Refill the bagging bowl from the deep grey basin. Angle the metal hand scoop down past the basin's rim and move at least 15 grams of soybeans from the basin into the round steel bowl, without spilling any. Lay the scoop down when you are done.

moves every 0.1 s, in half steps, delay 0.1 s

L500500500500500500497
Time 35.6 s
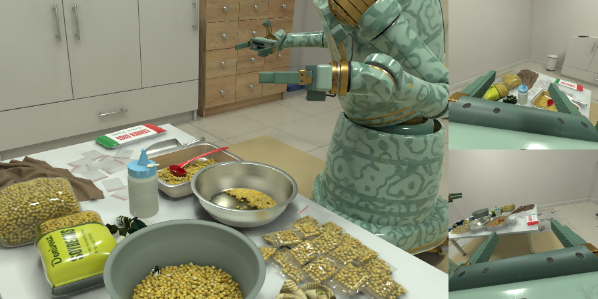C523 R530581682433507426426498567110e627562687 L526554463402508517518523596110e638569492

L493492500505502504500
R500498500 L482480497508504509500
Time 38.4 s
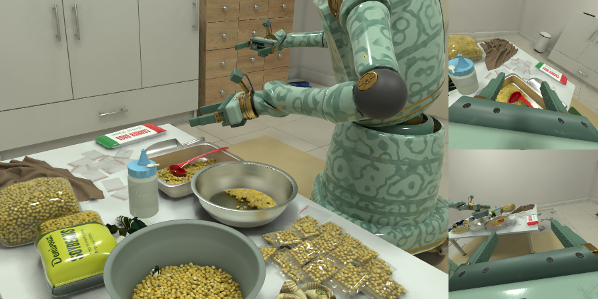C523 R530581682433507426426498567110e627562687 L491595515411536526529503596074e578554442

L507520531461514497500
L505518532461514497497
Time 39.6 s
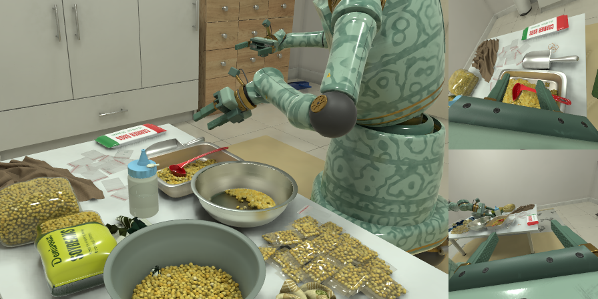C523 R530581682433507426426498567110e627562687 L493606536423560520561561550055e560569457

L499510533468524493500
L498508532471526494497
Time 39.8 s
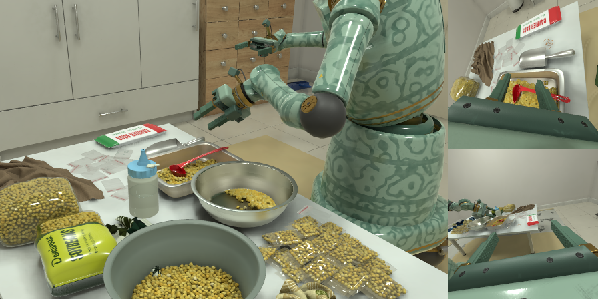C523 R530581682433507426426498567110e627562687 L493607540426564520566565537052e556570460

L496508533471526494500
L495508531471526494500
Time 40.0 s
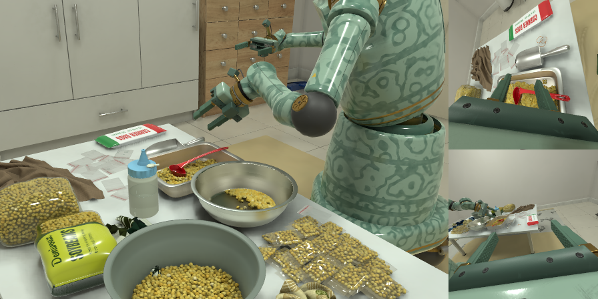C523 R530581682433507426426498567110e627562687 L493608543429568520570567524049e552571463

L494506529471526494500
L496506528473528493495
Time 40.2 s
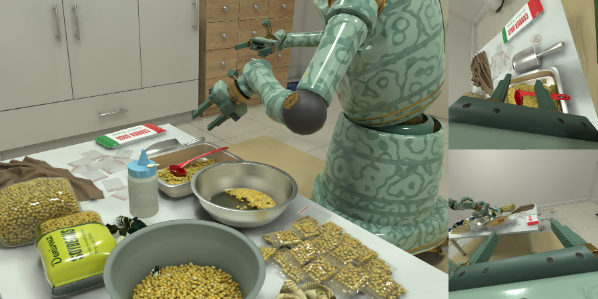C523 R530581682433507426426498567110e627562687 L492609546432571519573567509049e547570466

L496506528473528493500
L493506527474530495497
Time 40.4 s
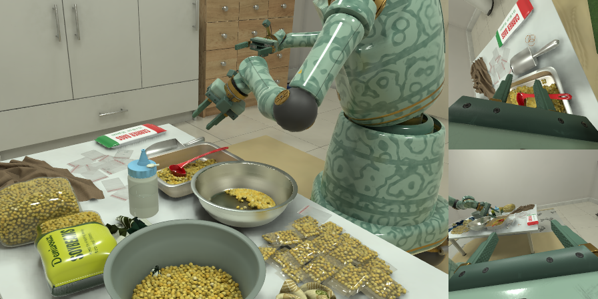C523 R530581682433507426426498567110e627562687 L492610549436574518575566495044e543570468

L490506527475530494500
L491504524477530493497e471496526
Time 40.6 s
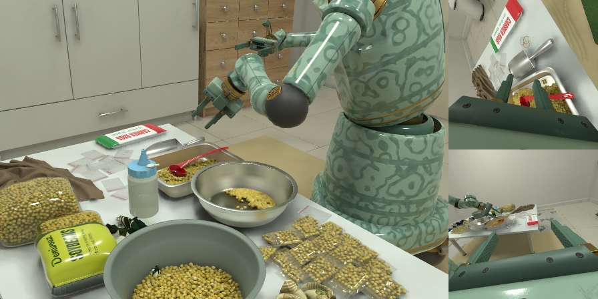C523 R530581682433507426426498567110e627562687 L491611552439577518575563481041e539569471

L491504524477532493500e500526535
L492506521477532493500e522548545
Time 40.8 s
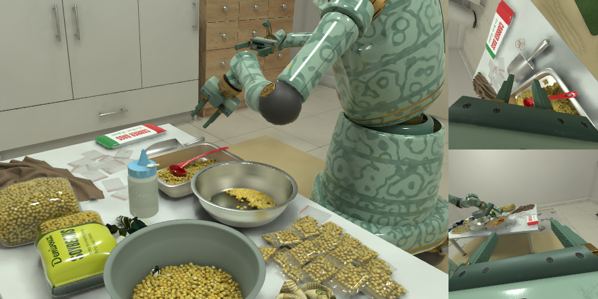C523 R530581682433507426426498567110e627562687 L489611555443580518573559467038e538571474

L492510519477532493500e530552550
L491508520477532493495e522542552
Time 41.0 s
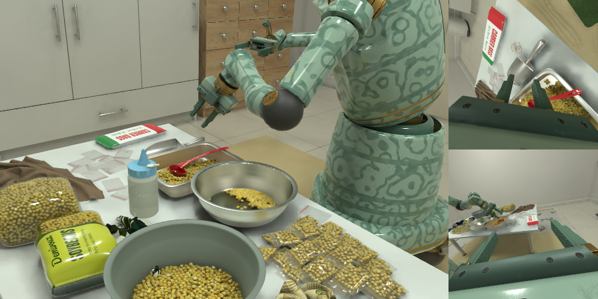C523 R530581682433507426426498567110e627562687 L489612557448584518571554454038e541576479

L491510517479530492500e516534551
L492510514483528491497e512526544
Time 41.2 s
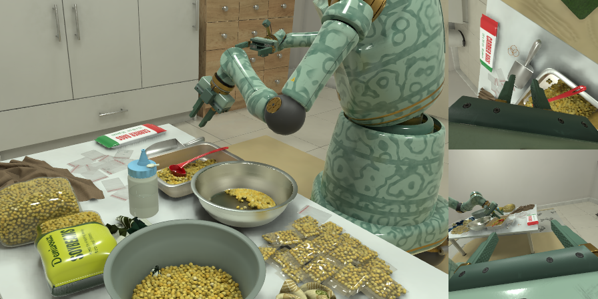C523 R530581682433507426426498567110e627562687 L488613559453587517566547442033e543580485

L494510513487526494500e508520537
L494508510490522494500e504514530
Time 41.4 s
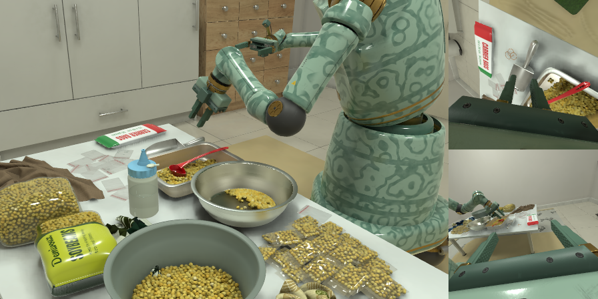C523 R530581682433507426426498567110e627562687 L487615560457589517562543434030e544582489

L497504507492514498500e502508520
L499502503496506498500
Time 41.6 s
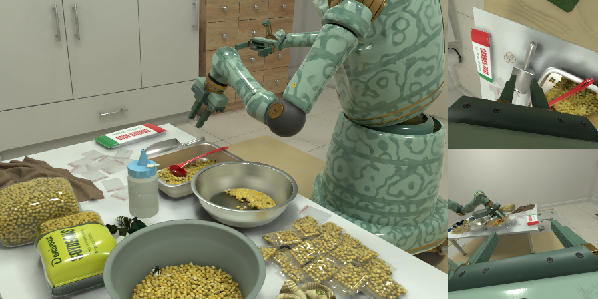C523 R530581682433507426426498567110e627562687 L487615561459590517558540429030e544583491

hold
L500498500500500500500
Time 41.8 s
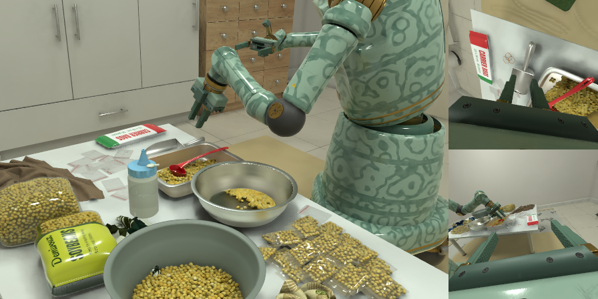C523 R530581682433507426426498567110e627562687 L487615561460590517558539429030e544583491

hold
L498510501e510508508
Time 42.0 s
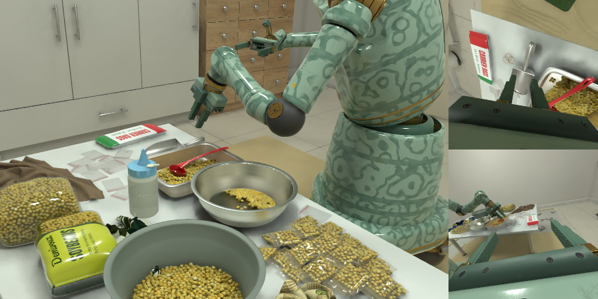C523 R530581682433507426426498567110e627562687 L487615561460590517558539429030e544583491

L494530506e526520524
L491546512e540530539
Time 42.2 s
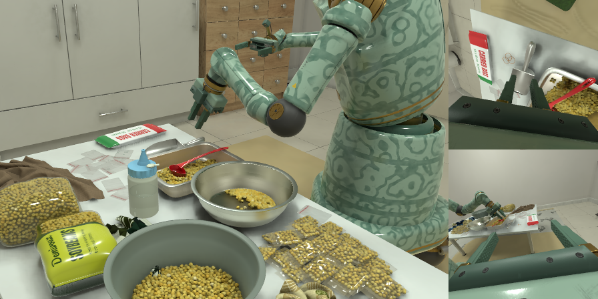C523 R530581682433507426426498567110e627562687 L486618562460590517558539429030e547585493

L489552513e546532550
L484558512e547532556
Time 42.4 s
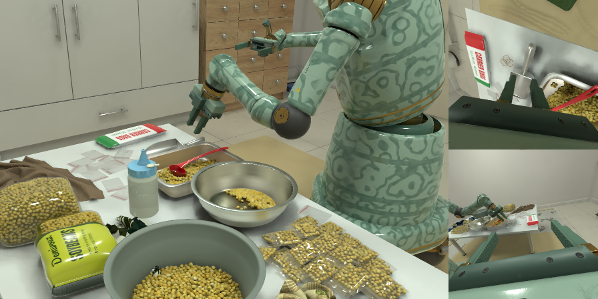C523 R530581682433507426426498567110e627562687 L485624564460590517558539428030e551588499

L477562509e544526562
L479558508e536518560
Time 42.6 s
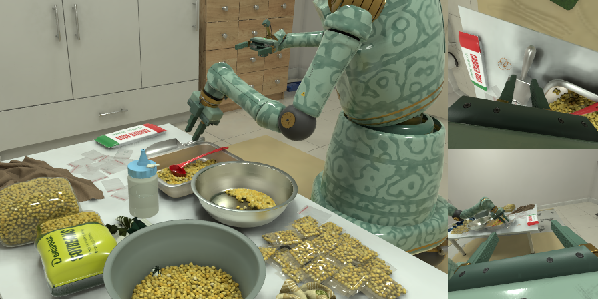C523 R530581682433507426426498567110e627562687 L483630565460590517558539428030e555591505

L482546506499500503500e528512551
L483532499e519508540
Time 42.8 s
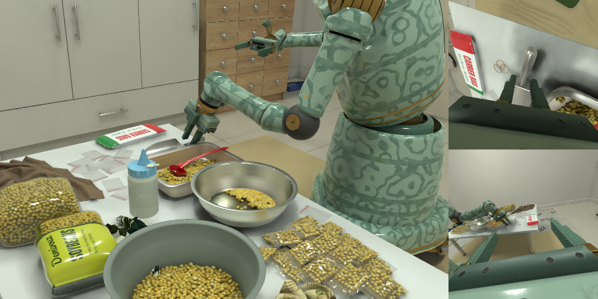C523 R530581682433507426426498567110e627562687 L481635566460590517558539428030e558592510

L479518489e511504531
L482506490e507500524
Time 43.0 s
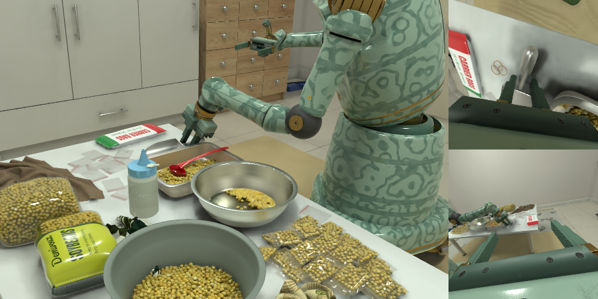C523 R530581682433507426426498567110e627562687 L479638565460590517557539428030e560592514

L491502493e507500519
L499502498e507502512
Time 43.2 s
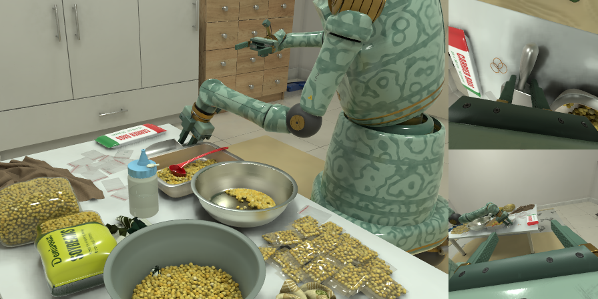C523 R530581682433507426426498567110e627562687 L478638564460590517557539428030e560592516

Le503502505
hold
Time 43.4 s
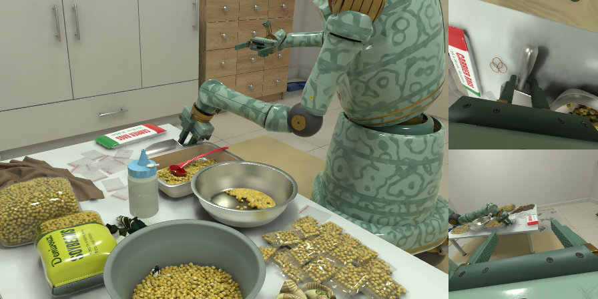C523 R530581682433507426426498567110e627562687 L478638564460590517557539428030e561593516

L500500500500500500470
hold
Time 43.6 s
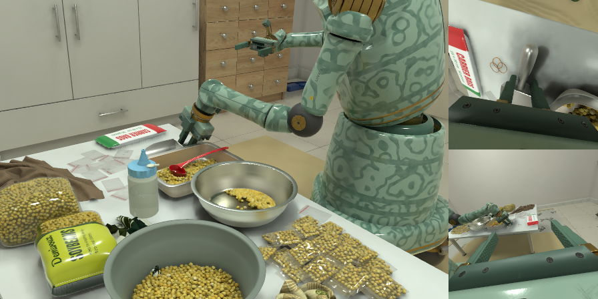C523 R530581682433507426426498567110e627562687 L478638564459590517557539428017e561593516

hold
hold
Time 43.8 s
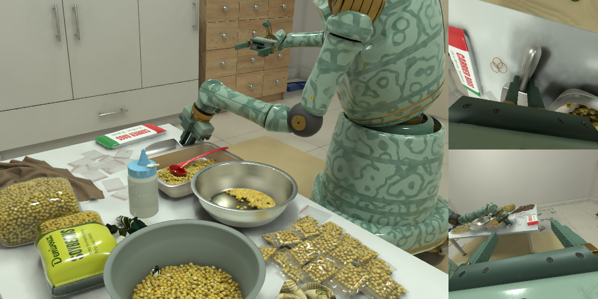C523 R530581682433507426426498567110e627562687 L478638564460590517557539428017e561593516

hold
L502486499
L502466499
L500442500496500498500
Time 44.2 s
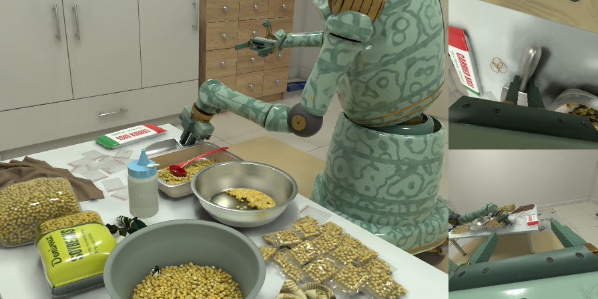C523 R530581682433507426426498567110e627562687 L478637564460590517557539428017e560593516

L498430501492500495500
L499432503490500492500
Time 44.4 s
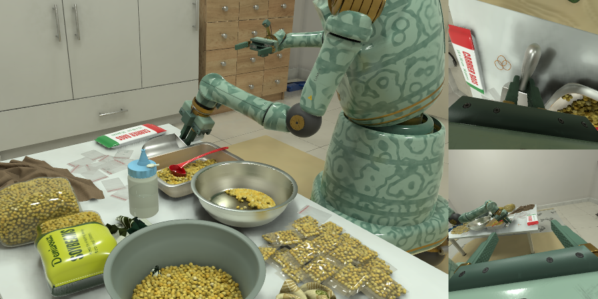C523 R530581682433507426426498567110e627562687 L478630564461591515558537428017e557591515

L501438502490500492500
L501456502494500494500
